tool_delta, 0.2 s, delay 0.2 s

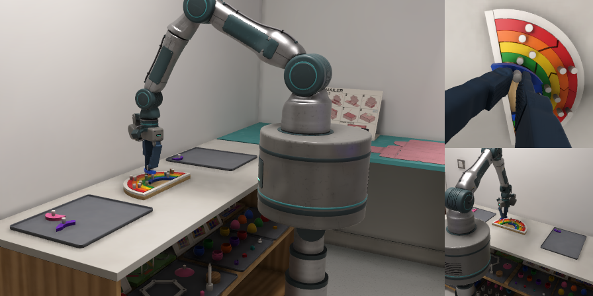R -255 478 1740, 0 100 -1, -63 1 77, 10. Base. Camera 1332, 0 23 97, 100 -2 0

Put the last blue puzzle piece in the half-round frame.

R485511535499499511498 B500500500
